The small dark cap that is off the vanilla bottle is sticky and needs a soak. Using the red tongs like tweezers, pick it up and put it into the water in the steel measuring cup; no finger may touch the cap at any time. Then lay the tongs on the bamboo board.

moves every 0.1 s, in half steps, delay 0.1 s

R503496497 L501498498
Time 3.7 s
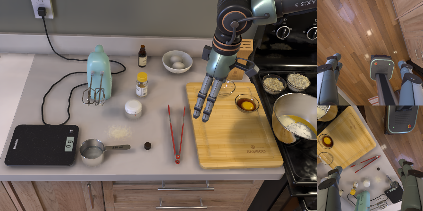C547 R543639397500600500453500412126t500425646i512574647m488574647e614549379 L423667255500600500547500588126t500575645i512426647m488426647e493616218

hold
R500498494499500502500
R498500489496500505500
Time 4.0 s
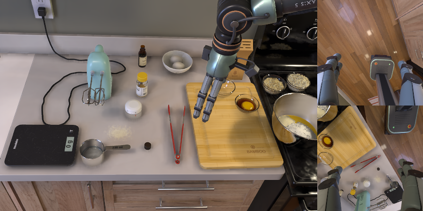C547 R543639397500600500453500412126t500425646i512574647m488574647e614549379 L423667255500600500547500588126t500575645i512426647m488426647e493616218

R493500483491500508500
R488502479489502509500
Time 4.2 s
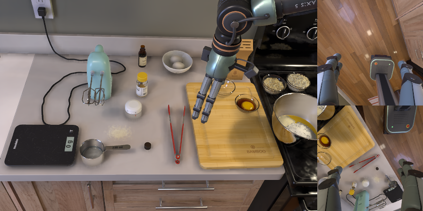C547 R542640396498600498453497412126t500425646i512574647m488574647e615549379 L423667255500600500547500588126t500575645i512426647m488426647e493616218

R483504475487502513500e508510496
R480504472486502516500
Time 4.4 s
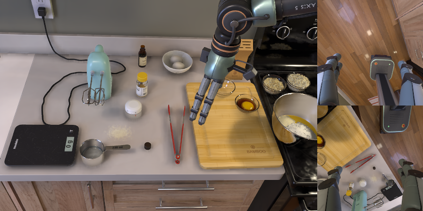C547 R540641393494600493453491412126t500425646i512574647m488574647e615552378 L423667255500600500547500588126t500575645i512426647m488426647e493616218

R474502470483502520500
R467500466480504523500
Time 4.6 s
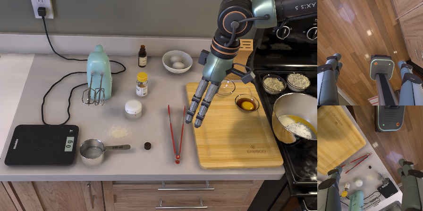C547 R538641391488598487453483413126t500425646i512574647m488574647e615551378 L423667255500600500547500588126t500575645i512426647m488426647e493616218

R463498466478504526500
R458494467479506531500
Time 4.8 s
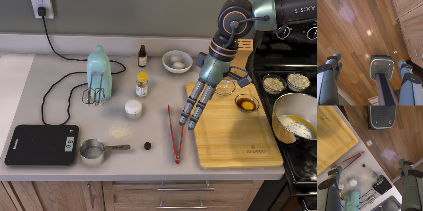C547 R533641387479596480454472416126t500425646i512574647m488574647e616554378 L423667255500600500547500588126t500575645i512426647m488426647e493616218

R455490470478510533500
R452486473478512535500
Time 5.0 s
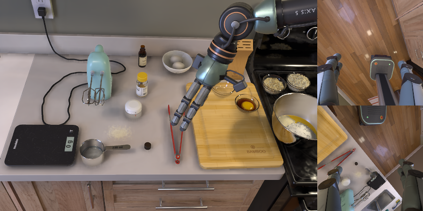C547 R528641384467591473456460420126t500425646i512574647m488574647e617556377 L423667255500600500547500588126t500575645i512426647m488426647e493616218

R448482480479516537500
R446478490480520540500
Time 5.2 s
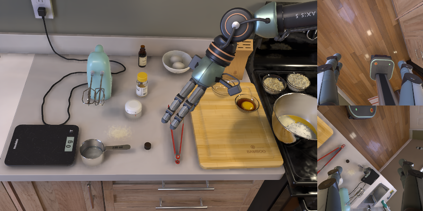C547 R522639381455583468458448426126t500425646i512574647m488574647e618558376 L423667255500600500547500588126t500575645i512426647m488426647e493616218

R446474498480522542500
R448472510482526540500
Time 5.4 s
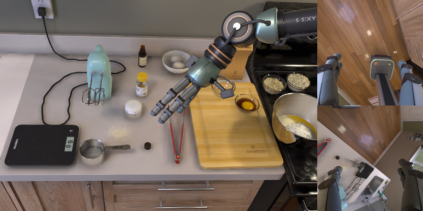C547 R516637381440573466461437433126t500425646i512574647m488574647e619562375 L423667255500600500547500588126t500575645i512426647m488426647e493616218

R452472522482532540500
R459474535485536537500
